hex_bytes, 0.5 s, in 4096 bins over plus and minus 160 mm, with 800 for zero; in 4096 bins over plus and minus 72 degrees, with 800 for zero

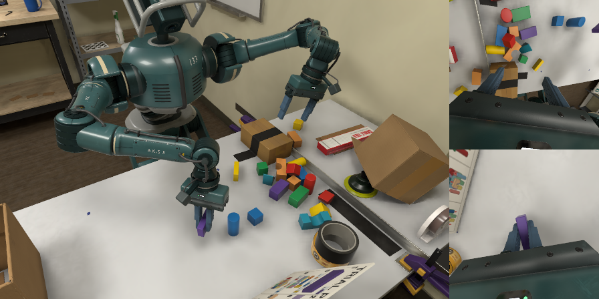R -54 648 494, -5 97 -22, -95 2 31, 16. L 211 505 794, -29 95 -10, -89 -31 -34, 80. Base. Camera 744, 0 63 78, 100 0 0

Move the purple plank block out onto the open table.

81C852A3C7CB821878FFB800800800800800800454800800800
